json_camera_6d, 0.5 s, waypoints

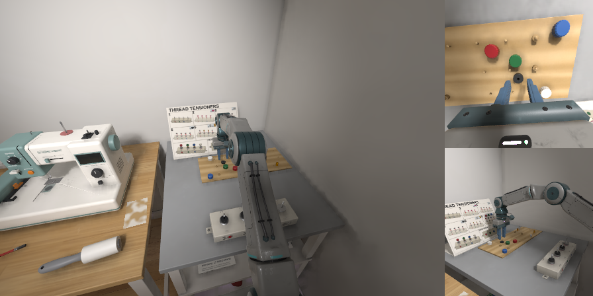R 4 49 947, -1 82 58, -97 12 -19, 34. Base. Camera 633, 0 -82 -57
{"arm": {"position": [0.004, 0.049, 0.947], "rotation": [0.229, 0.562, -0.795, -0.973, 0.124, -0.193], "gripper": 0.034}, "base": [0.000, 0.000, 0.000]}

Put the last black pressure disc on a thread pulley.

{"arm": {"position": [0.005, 0.073, 0.964], "rotation": [0.229, 0.562, -0.795, -0.973, 0.124, -0.193], "gripper": 0.034}, "base": [0.000, 0.000, 0.000]}
